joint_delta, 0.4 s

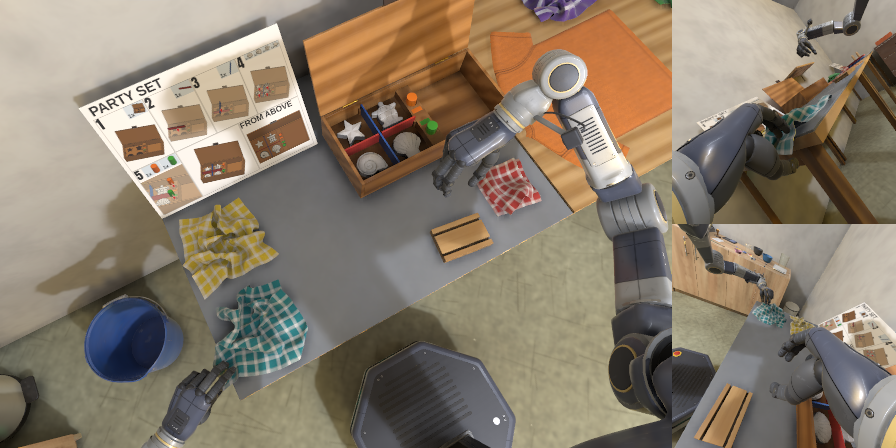R joints 41 75 -48 71 108 -104 -40, 483 -172 223, -23 21 -95, 17 97 18, 44, tips 14 18 124, 24 76 126, 6 76 126, -10 40 66, -21 39 60. L joints 87 46 -64 48 124 -102 -105, 398 407 -4, 38 -65 -66, -33 57 -75, 41, tips 15 -18 125, 24 -75 125, 6 -75 125, -10 -40 66, -22 -39 60. Torso joints 482. Base. Camera 303 173 946, 29 -14 -95, -47 -88 -1

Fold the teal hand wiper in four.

R500500500500500500500499t500500500i500500500m500499500r500500500l501500499 L496493506502506500501486t500493500i500508500m501508500r501500500l500500500 B500500500
